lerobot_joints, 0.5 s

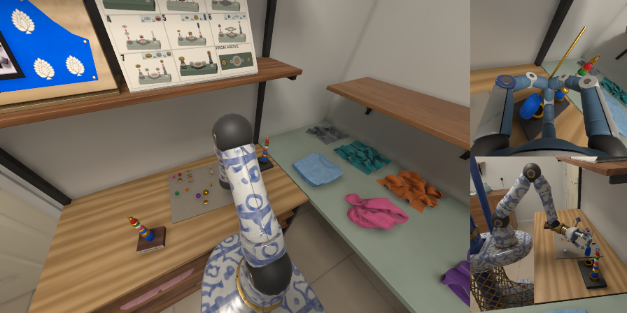R joints 3 37 -4 132 -137 72 -93, 556 -217 935, 67 -73 -14, -74 -67 -6, 0, tips 0 -9 132, 5 4 133, -7 4 132. Torso joints 472. Base. Camera 14 115 1501, 65 -32 -69, -44 -90 0
{"j1.pos": 2.7, "j2.pos": 36.5, "j3.pos": -3.7, "j4.pos": 132.1, "j5.pos": -136.7, "j6.pos": 71.8, "j7.pos": -92.8, "grip.pos": 0, "thumb_x.pos": 0.0, "thumb_y.pos": -9.1, "thumb_z.pos": 132.3, "index_x.pos": 5.4, "index_y.pos": 3.8, "index_z.pos": 132.8, "middle_x.pos": -6.8, "middle_y.pos": 4.4, "middle_z.pos": 132.4, "t1.pos": 472.3, "forward.pos": 0.0, "left.pos": 0.0, "turn_left.pos": 0.0}

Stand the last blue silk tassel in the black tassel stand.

{"j1.pos": 4.7, "j2.pos": 45.4, "j3.pos": -8.1, "j4.pos": 133.0, "j5.pos": -146.8, "j6.pos": 85.4, "j7.pos": -86.2, "grip.pos": 0, "thumb_x.pos": 0.0, "thumb_y.pos": -4.1, "thumb_z.pos": 129.4, "index_x.pos": -0.7, "index_y.pos": -0.2, "index_z.pos": 127.8, "middle_x.pos": -1.8, "middle_y.pos": 1.3, "middle_z.pos": 128.4, "t1.pos": 472.5, "forward.pos": 0.1, "left.pos": -0.1, "turn_left.pos": 0.0}
